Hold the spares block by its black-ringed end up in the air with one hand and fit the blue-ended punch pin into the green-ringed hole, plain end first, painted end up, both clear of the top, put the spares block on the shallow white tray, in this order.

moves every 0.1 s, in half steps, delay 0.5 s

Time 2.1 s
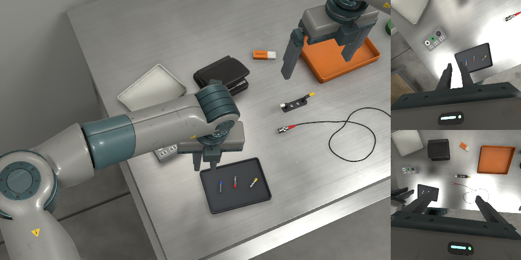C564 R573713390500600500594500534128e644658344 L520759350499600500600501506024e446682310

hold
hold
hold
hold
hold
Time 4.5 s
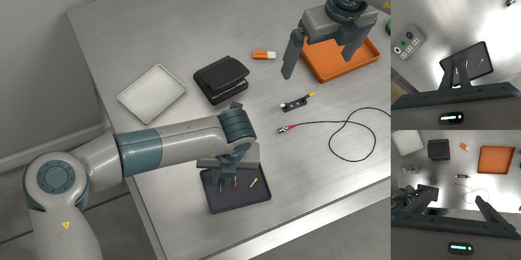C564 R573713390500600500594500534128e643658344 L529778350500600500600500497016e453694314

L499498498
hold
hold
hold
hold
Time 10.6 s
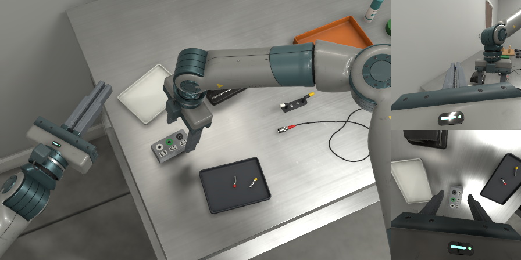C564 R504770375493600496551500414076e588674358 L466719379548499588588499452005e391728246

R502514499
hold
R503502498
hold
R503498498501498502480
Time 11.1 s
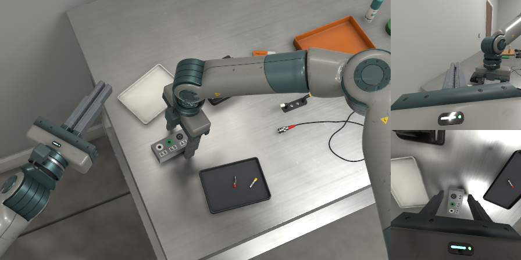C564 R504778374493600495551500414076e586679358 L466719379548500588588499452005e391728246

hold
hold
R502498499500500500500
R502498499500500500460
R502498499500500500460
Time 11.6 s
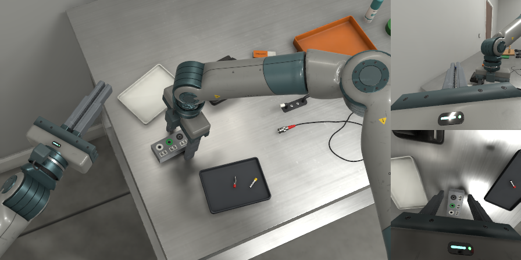C564 R504779374493600496551500414076e586680359 L466719379548499588588499452005e391728246

R502498499500500500490
R502498499500500500490
R502498499500500500490
hold
hold
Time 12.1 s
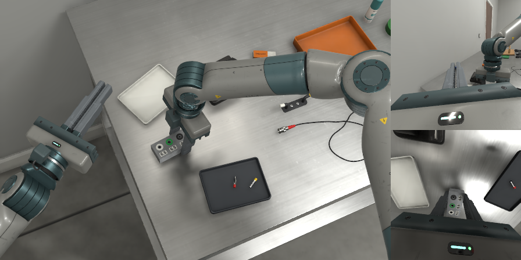C564 R504779374492600496552500414045e587680359 L466719379548499588588499452005e391728246

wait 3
R503498498
R503496498
hold
hold
R503478498
R502456499
R494422502
R486396505
R471374515
R457368525e459452482
R434378538e429466478
R419394548e403482475 L504498499
R407420552e383506471 L510502510
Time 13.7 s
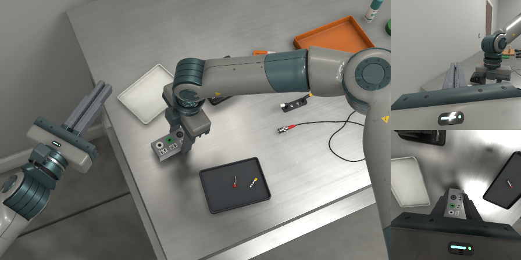C564 R504775375493600496552500414045e587678358 L466719379548500588588499452005e391728246

R408440554e372520466 L518506522e515512529
R421462544e381530465 L525516536499500503500e524520542
R440474536e398532468 L529522546
R466484521e434524478 L528530544
Re463516489 L525534536
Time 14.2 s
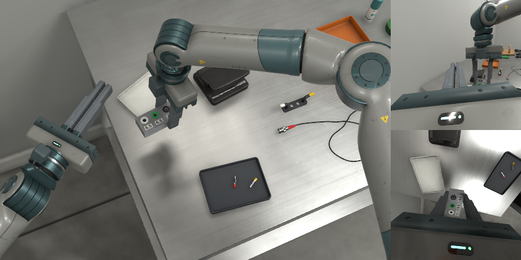C564 R494751380493600495552500415045e578669355 L466719379548500588588499452005e391728246

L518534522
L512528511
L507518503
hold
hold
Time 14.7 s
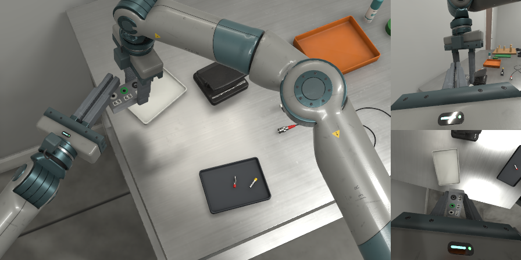C564 R478743390493600495552500414045e557673348 L469723386549500587587500451005e395731254

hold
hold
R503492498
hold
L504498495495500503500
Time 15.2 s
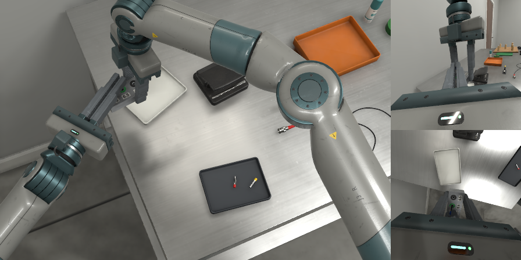C564 R478743390493600496552500414045e556673348 L471729389548500588588500452005e398736256

L504502495492500506500
R502494496499500503500 L505502494487500509500
L504506495486500507500
hold
R505492497 L502502496493500505500
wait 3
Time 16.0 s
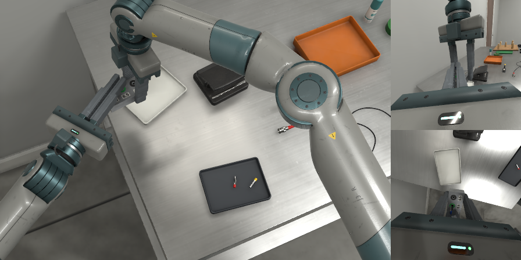C564 R477743390493600496552500414045e556673348 L471729389548504588588500452005e397732256

hold
L506498498
L506500498
L506502498
L504502499
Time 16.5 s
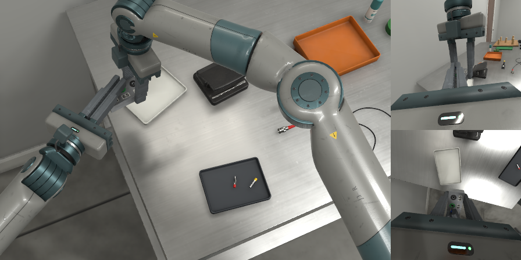C564 R477744390492600496552500414045e556673348 L471730389548510587588500452005e395727257

L503504498
L503504498
L503508498
L503510498
L503512498
L503512498
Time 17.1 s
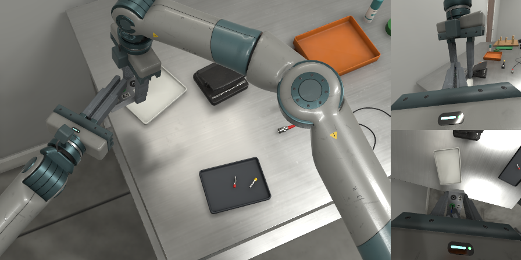C564 R477743390492600496552500414045e556673348 L472730389548510587588500452005e396728257

L503512498
L503510498
L503508498
hold
hold
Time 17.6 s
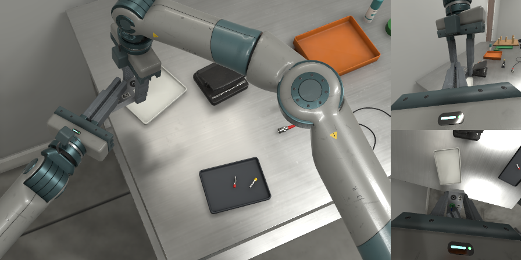C564 R477744390493600496552500414045e556673348 L472733389548510587588500452005e396729257

R503492498
hold
hold
L503498498498500501510
L503498498498500501509
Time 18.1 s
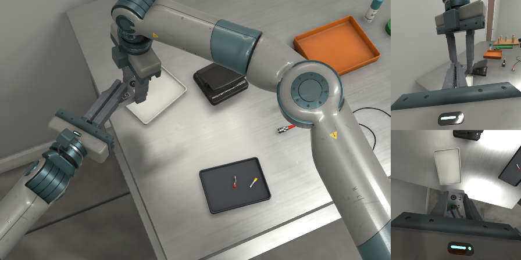C564 R477744390493600496552500414045e556673348 L472735389548510587588501452005e396731257

hold
hold
hold
hold
L495488482
L485480464
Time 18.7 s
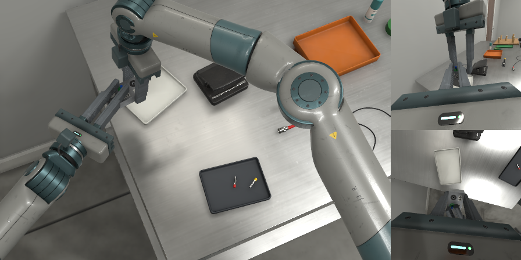C564 R477744390492600496552500414045e556673348 L472735389548511587588500452014e396731257

L472464442
R504492495498502501500 L466454426
R506494498498508501500 L464450427
R508496502498514501500 L471454437500502500526
R511500505499524503500 L484468460
R514502510499532503500 L495482479
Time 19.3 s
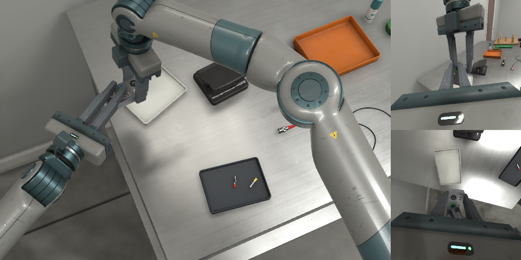C564 R477744390492600496552500414045e556673348 L470734386548511587588500452014e395729255

R515504511499540503500
R518506512498544501500
R518508512500546500500
R519510514500548500500
R520510515501548502500
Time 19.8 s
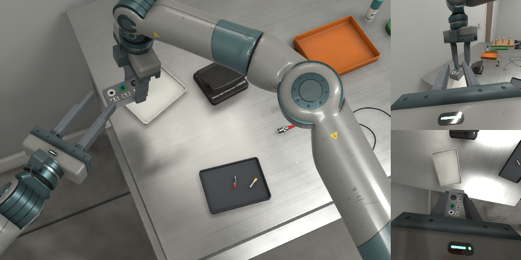C564 R478744391492600496544500410045e557673348 L463725374548511587588500452040e388721242

R520512515499548503500
R520514515499546503500
R519516514499546503500
R519518514501546502500e499506503
R520520515500548500500e498508501
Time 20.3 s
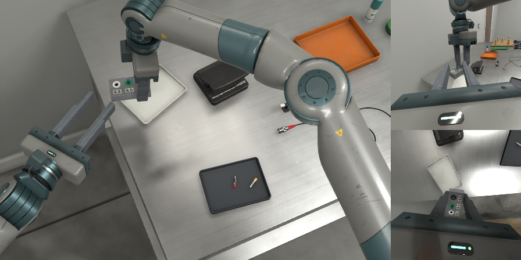C564 R481747394492600499513500401045e560673350 L463725374548511587587500451040e388720242

R519520516501548502500e497508502
R517522515499548503500e498512504
R519526514499546503500
R518528512499546503500
R518532512501546502500
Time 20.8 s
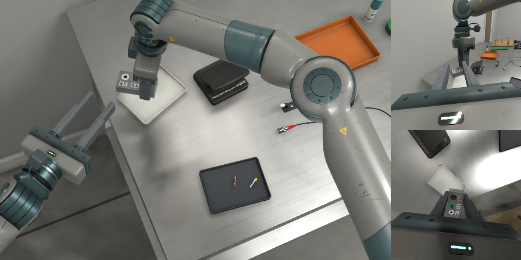C564 R484752398491600502480500402045e563674351 L463725374548511587587500451040e388720242

R515536511501544502500
R514546510501538502500
R514556510501528502500
R513562508501518502500
R511560505
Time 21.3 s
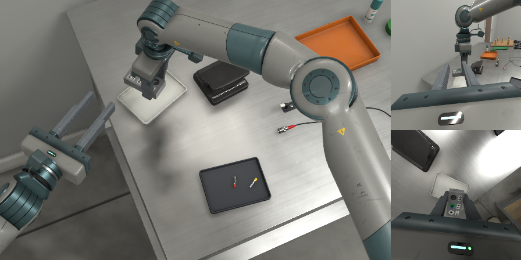C564 R488759401492600504448499414045e564675352 L463725374548511587587500451040e388720242

R507548503
R504538499
R504522499 L502496496
R503512498
hold
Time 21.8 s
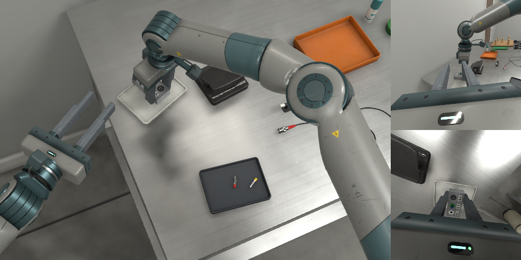C564 R490771404493600505431499428045e563680353 L463725374548511587587500451040e388720242

hold
hold
R502500499500500500511
hold
hold
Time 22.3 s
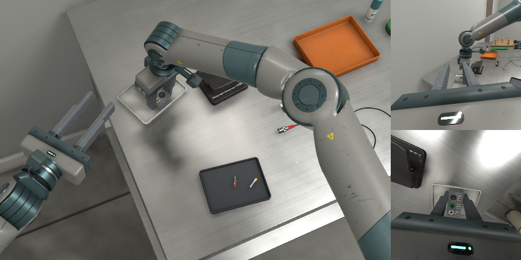C564 R490778404493600506430499429045e563686353 L463725374548511587587500451040e388720242

hold
R503496498
R505480497
R505458497
R505428497
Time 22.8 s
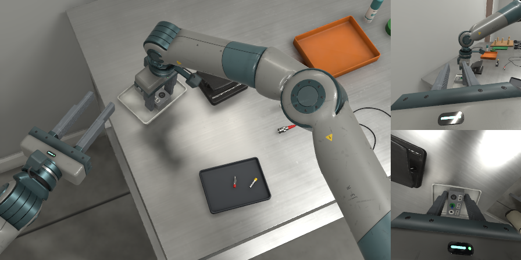C564 R490778404493600506430500429056e562686353 L463725374548511587587500451040e388720242

R505404497
R505388497
R505382494
R505394494
R505412494
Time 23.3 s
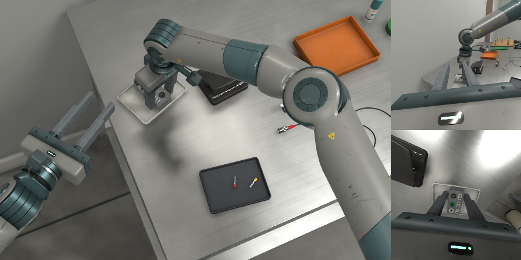C564 R490775404493600506430499429056e563685353 L463725374548511587587500451040e388720242

R505444497
hold
R503490498
hold
hold
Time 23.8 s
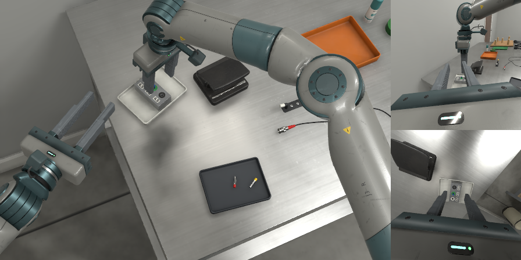C564 R491753403493600506430499429056e566673352 L463725374548511587587500451040e388720242

hold
hold
hold
hold
R505498497
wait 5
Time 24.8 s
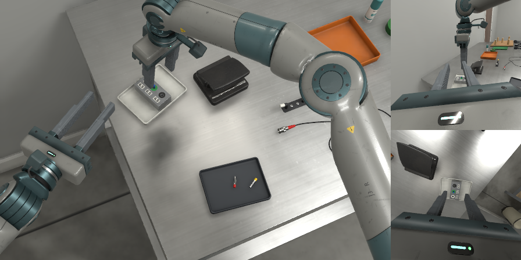C564 R491748403493600506430499429056e566669351 L463725374548511587587500451040e388720242

hold
hold
hold
hold
hold
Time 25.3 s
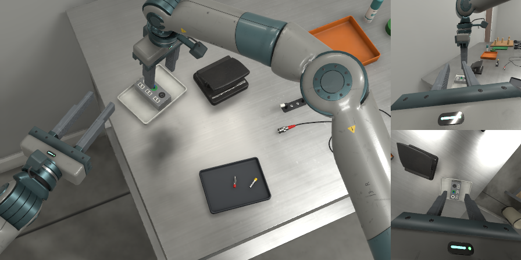C564 R491748403493600506430499429056e566669351 L463725374548511587587500451040e388720242

hold
hold
hold
hold
hold
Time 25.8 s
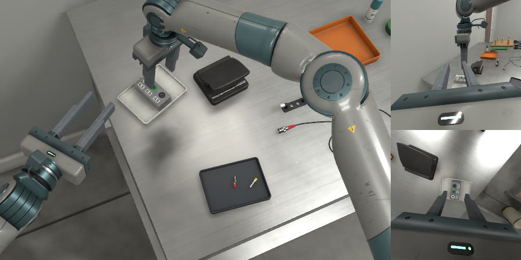C564 R491748403493600506430499429056e566669351 L463725374548511587587500451040e388720242

done
